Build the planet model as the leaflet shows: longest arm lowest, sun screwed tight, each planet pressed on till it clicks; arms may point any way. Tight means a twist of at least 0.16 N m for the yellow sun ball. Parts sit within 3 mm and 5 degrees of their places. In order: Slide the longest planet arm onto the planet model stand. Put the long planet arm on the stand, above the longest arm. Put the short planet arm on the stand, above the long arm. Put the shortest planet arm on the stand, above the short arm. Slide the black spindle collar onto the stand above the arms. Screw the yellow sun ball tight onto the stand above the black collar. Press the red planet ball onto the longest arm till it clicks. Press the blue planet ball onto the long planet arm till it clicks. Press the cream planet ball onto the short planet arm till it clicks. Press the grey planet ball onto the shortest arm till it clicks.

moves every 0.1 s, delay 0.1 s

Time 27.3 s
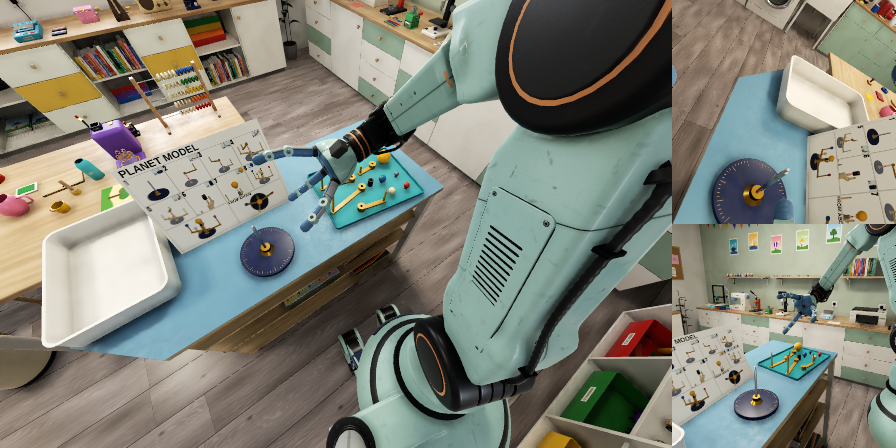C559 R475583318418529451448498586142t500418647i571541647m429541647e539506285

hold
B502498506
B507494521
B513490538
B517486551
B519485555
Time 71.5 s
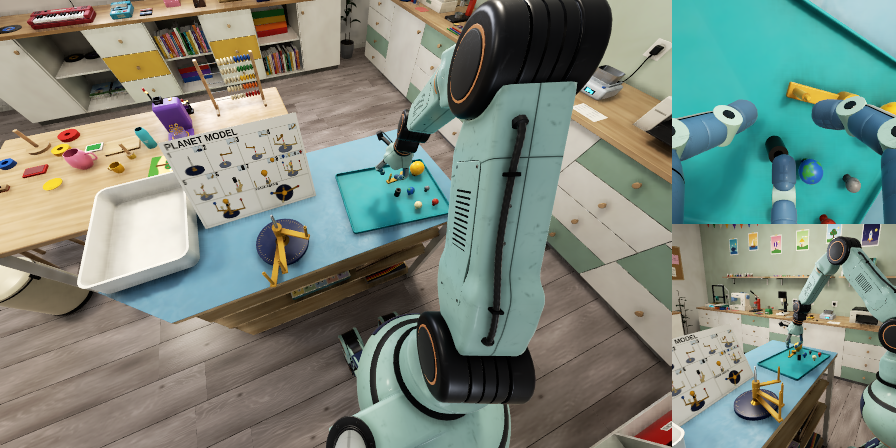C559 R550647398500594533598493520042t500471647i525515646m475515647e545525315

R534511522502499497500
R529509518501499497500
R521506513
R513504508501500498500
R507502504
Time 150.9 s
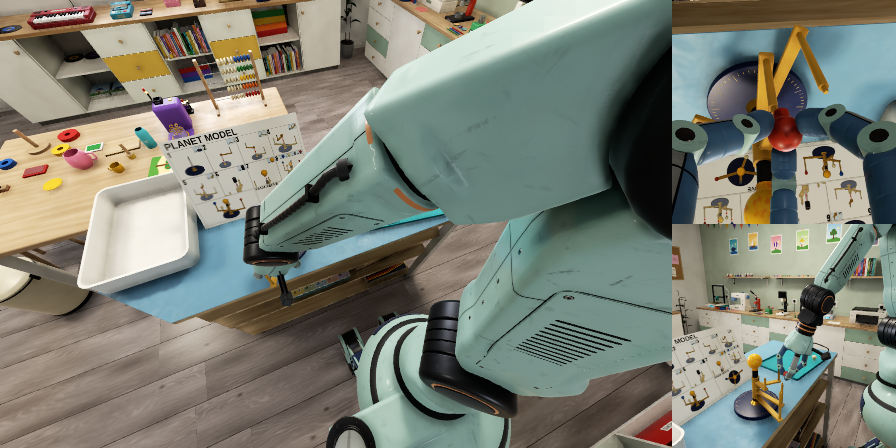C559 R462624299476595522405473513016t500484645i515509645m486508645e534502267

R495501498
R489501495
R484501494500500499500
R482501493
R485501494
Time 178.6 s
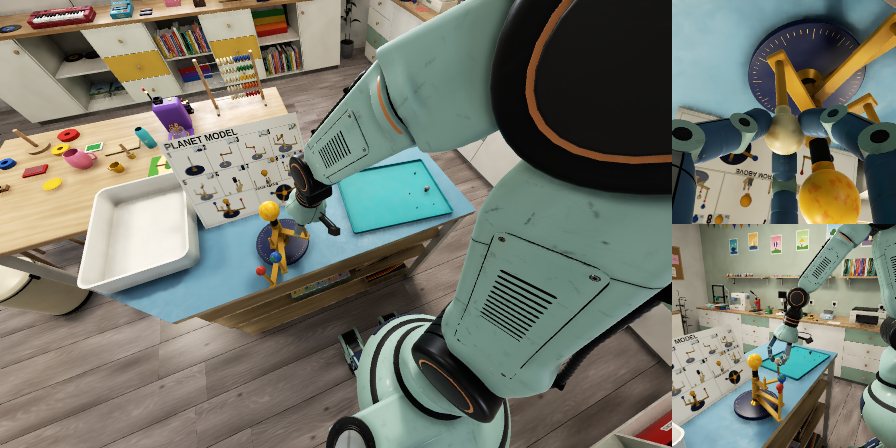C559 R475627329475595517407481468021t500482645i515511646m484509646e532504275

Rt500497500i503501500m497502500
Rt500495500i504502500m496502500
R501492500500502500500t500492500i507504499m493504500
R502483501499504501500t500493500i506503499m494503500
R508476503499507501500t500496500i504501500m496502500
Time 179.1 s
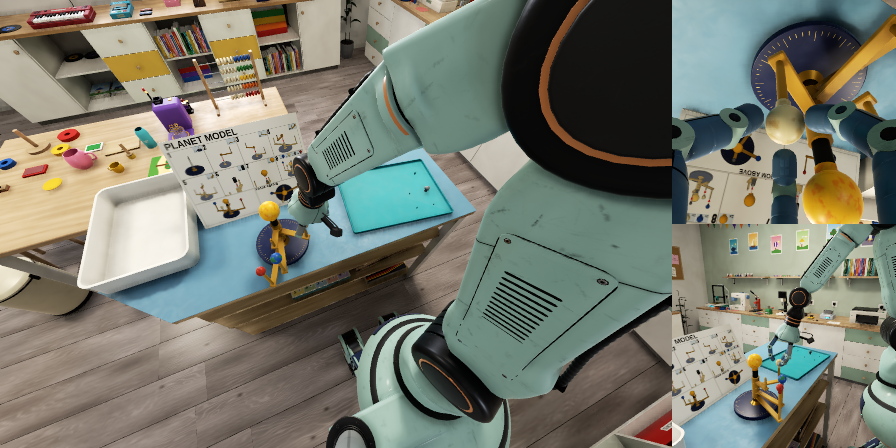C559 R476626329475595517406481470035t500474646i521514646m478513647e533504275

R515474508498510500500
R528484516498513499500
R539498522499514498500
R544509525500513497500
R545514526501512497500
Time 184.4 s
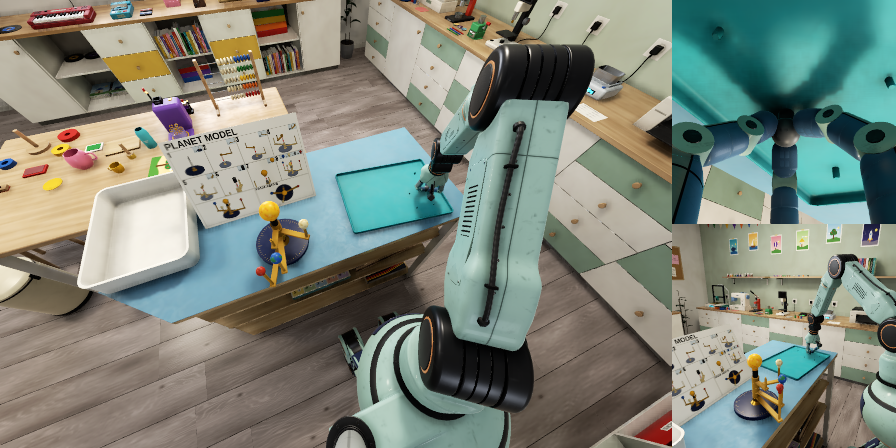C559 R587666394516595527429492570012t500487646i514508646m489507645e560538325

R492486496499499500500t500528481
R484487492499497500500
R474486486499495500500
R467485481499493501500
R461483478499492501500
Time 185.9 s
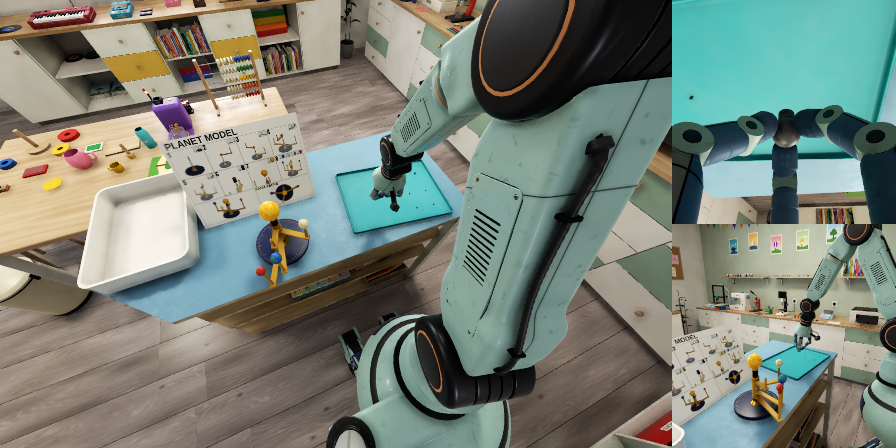C559 R534639364504596529409492540012t500487645i514508646m489507645e539510293

R457482476500491501500
R457482477500491501500
R456482477499491501500
R456482477499491501500
R456482477500491501500
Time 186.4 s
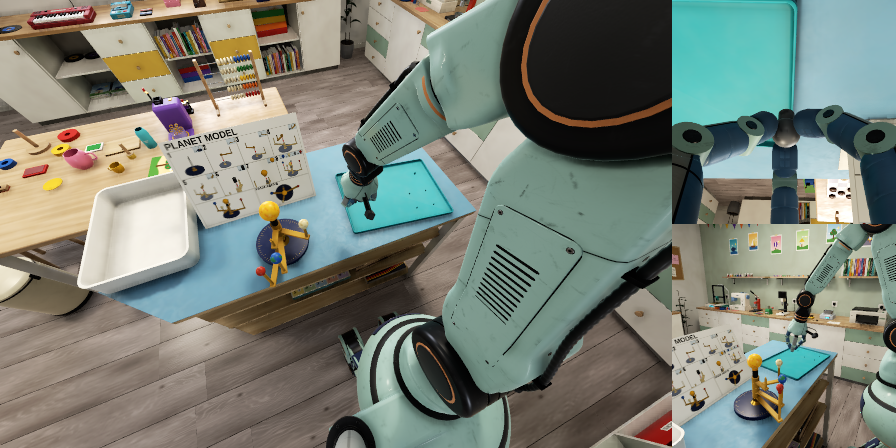C559 R510629351498596530404491525012t500487645i514508646m489507645e536504278

R456482476500491501500
R456482477500491501500
R456481477501491501500
R456482477501491501500
R455481477500491501500
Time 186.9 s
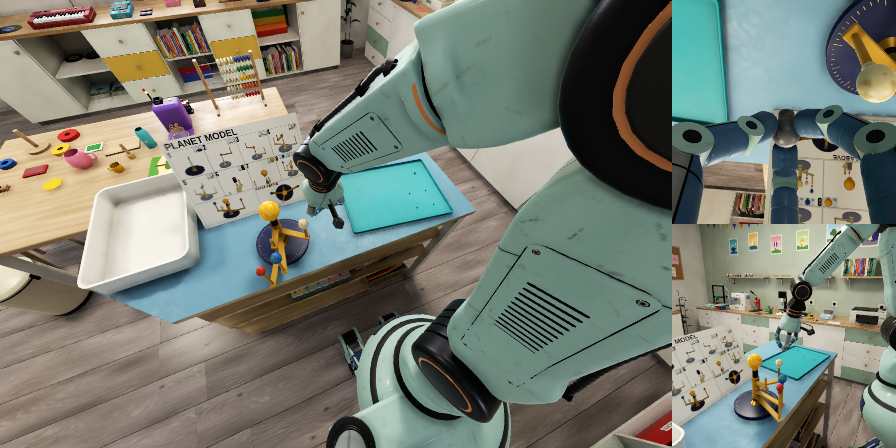C559 R487619337493595530401490508012t500487645i514508646m489507645e537502270

R456482477500491501500
R456483477501491501500
R456487477501491501500
R459501478501489500500
R465517481501488499500
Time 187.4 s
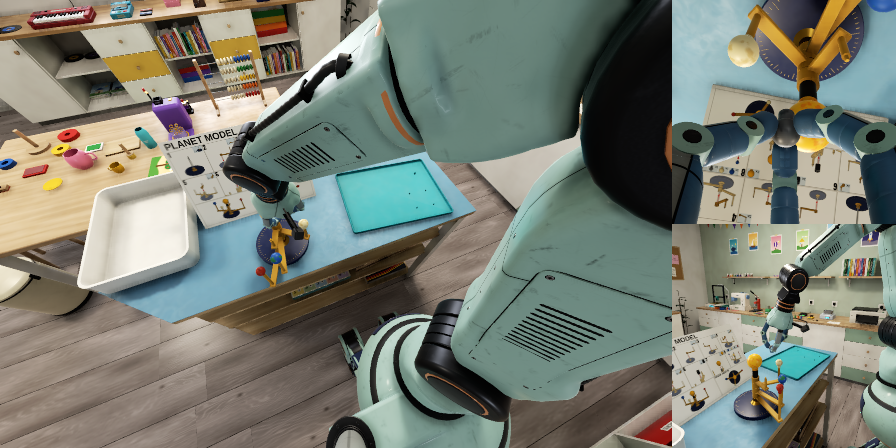C559 R462609324487594531401490491012t500487645i514508646m489507645e534502269

R477527489501490499500
R489530495501492500500
R497524498501495500500
R500516499500497500500
R500509500
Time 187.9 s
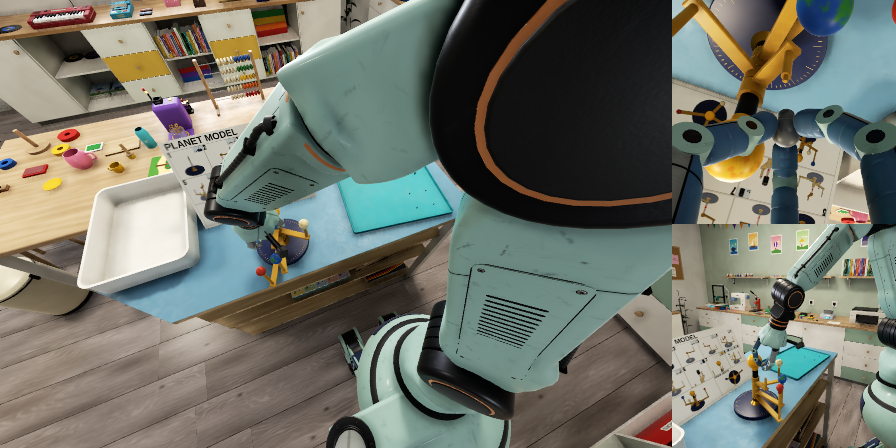C559 R452622318484594531404492475012t500487645i514508646m489507645e523506273

hold
hold
hold
R503504500498500500500t501527482i464480469
R505508500495500500500
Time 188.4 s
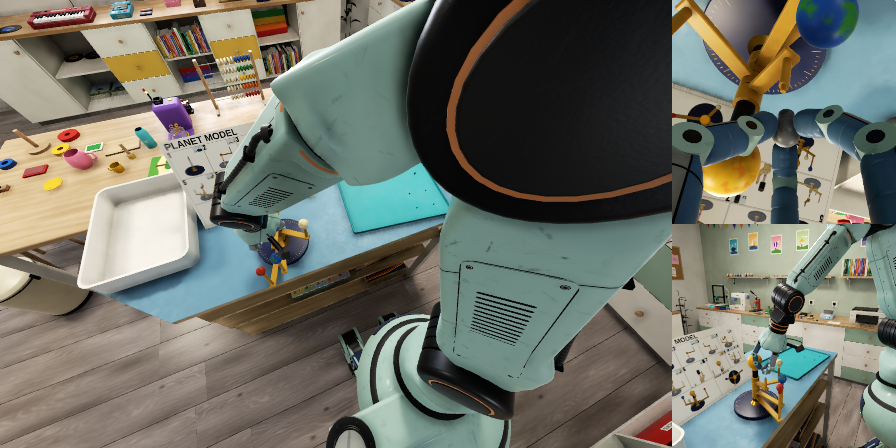C559 R452624318484594530404492473012t500487645i514508646m489507645e522506274

R504510500495500500500
R503511500496500500500
R502510500
R501507500499500500500
R500505499
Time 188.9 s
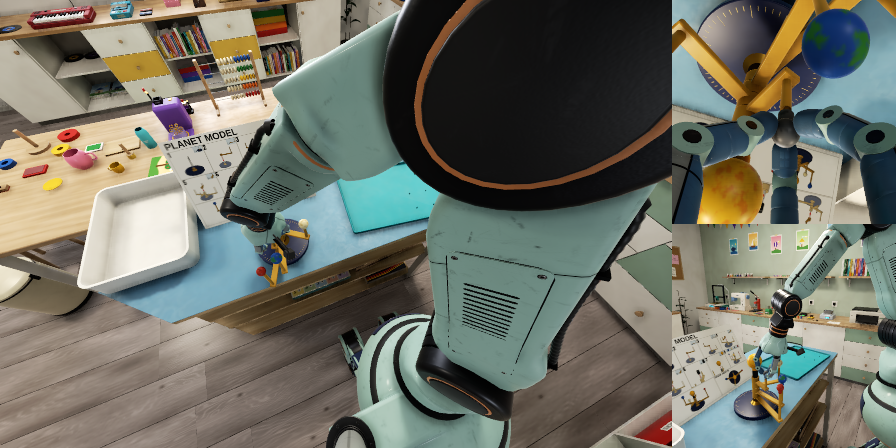C559 R454629318484596523404490474012t500487646i513508646m488507645e520507276

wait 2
Rt501528482
R500501499t501528482
R500504499t501528481
R500507499t501528481
R500510498t501527482
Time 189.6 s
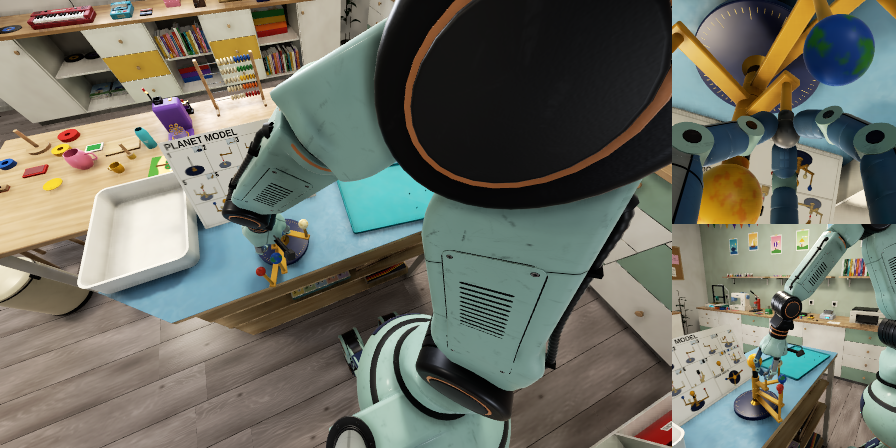C559 R453630318484596523404490474012t500487645i513508646m488507645e519508277

R500513498
Rt500528481i466479470m533480471
R500509499
R500505500
R500501500
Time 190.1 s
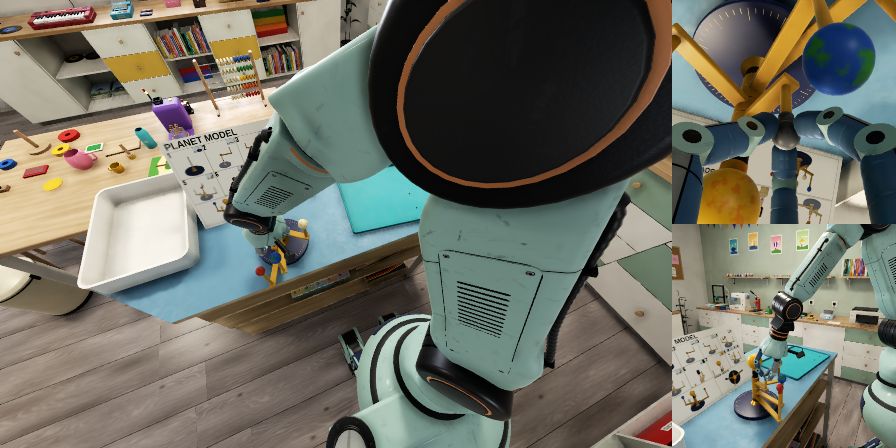C559 R453631318483596524404490474012t500488645i513509645m488507645e518508277

R500498501
R500495502
R500493502
R500493502
R500495501
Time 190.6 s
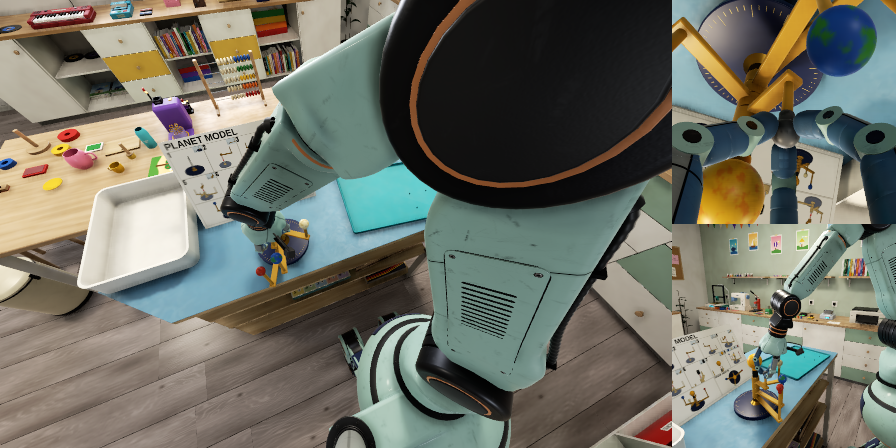C559 R454629319484596523404490474012t500487645i513508645m488507645e520508277

hold
hold
R500500498t500515492i481489488m519489488
R500503496t500500499i499500500m501500500
Rt500498500i502501500m498501500
R501500499t500496500i503502500m497502500
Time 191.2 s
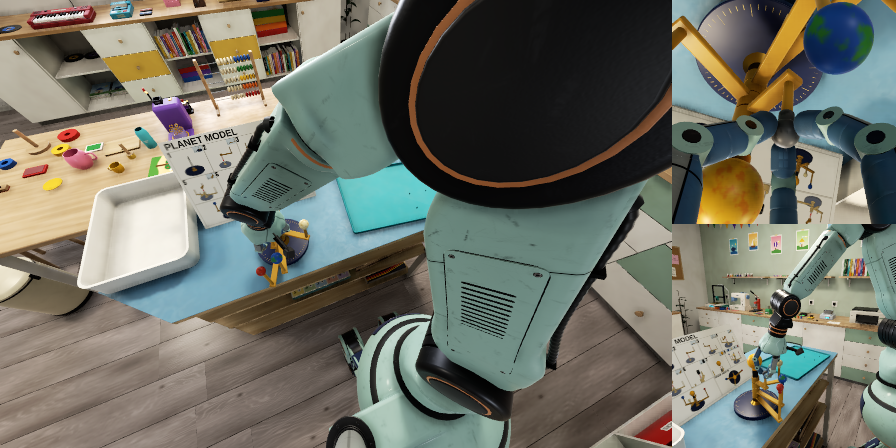C559 R453629319484596523404490474014t500486646i513509646m487507646e520508277

R501492500500501500500t500490500i509505500m491505500
R502484500500502500500t500482500i515508500m485509500
R505476500500503501500t500486501i512506501m488507501
R510470502499504501500i507503500
R522469506499506501500
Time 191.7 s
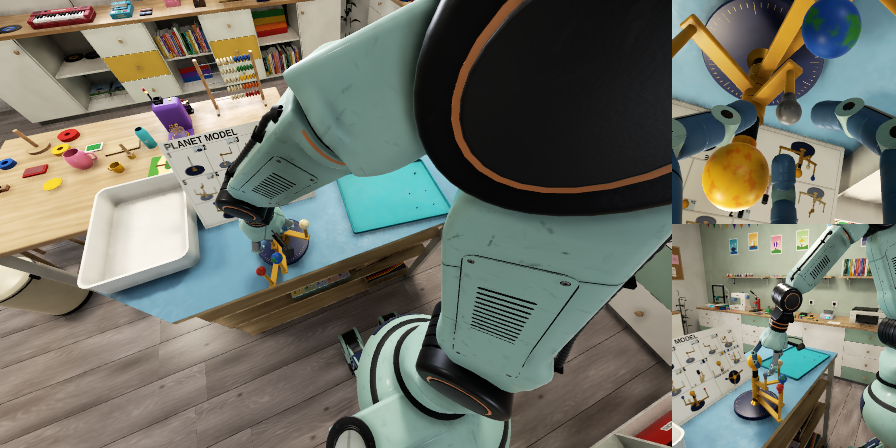C559 R455623318484596524403489477046t500469646i526516646m473515646e524506274

R534471509499507501500
R542478510500506501500
R546483511500506500500
R547486512500506500500
R548487513500506500500
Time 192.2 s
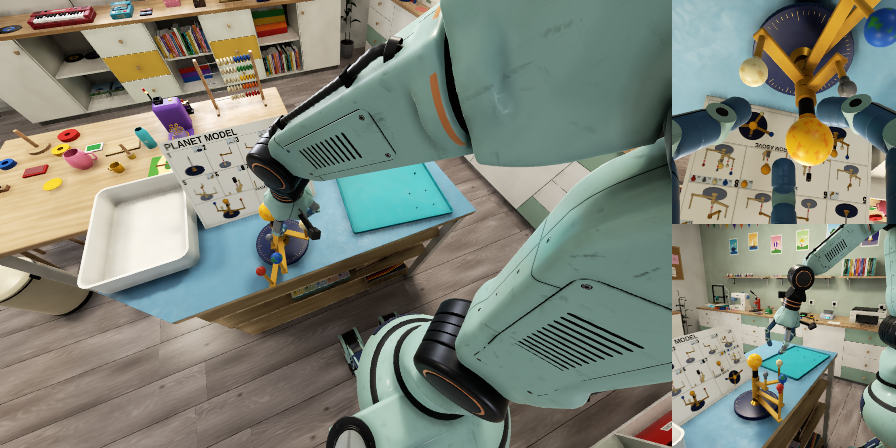C559 R473609323484596524402487488050t500467647i529516646m471516647e541501264

R547488512500506500500
R544488511500506500500
R538490510500505500500
R531492508500504499500
R523494506500503499500
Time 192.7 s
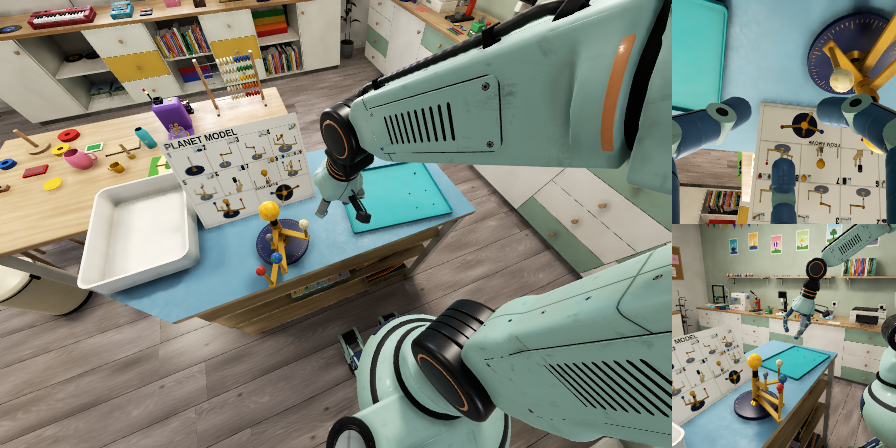C559 R497602330485595526401485498050t500467647i529516646m471516647e551500252

R515496504500502499500
R508498502
R502499501500501500500
R500500500
hold
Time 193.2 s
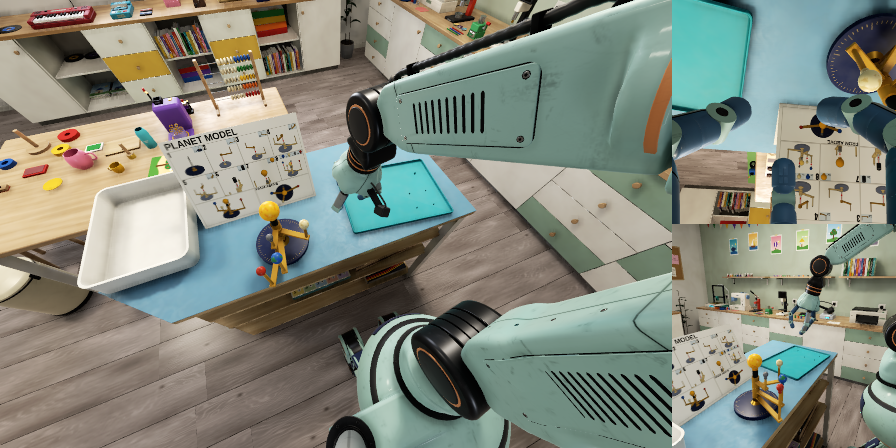C559 R505600332486596526401485501050t500467647i529516646m471516647e551500248

hold
hold
hold
hold
hold
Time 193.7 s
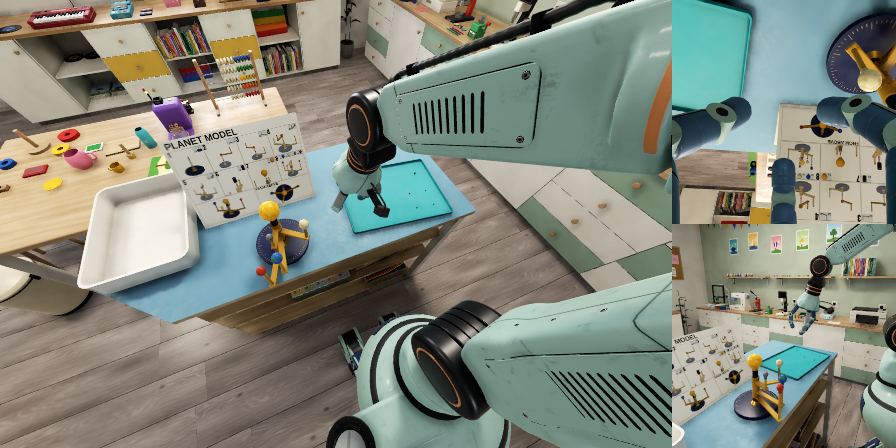C559 R505600332486596526401485501050t500467647i529516646m471516647e552500248

hold
hold
hold
hold
hold
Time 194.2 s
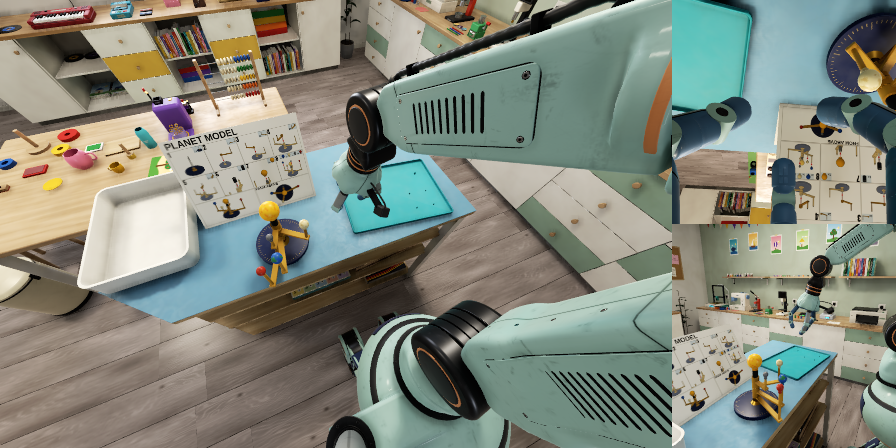C559 R505600332486596526401485501050t500467647i529516646m471516647e552500248

done
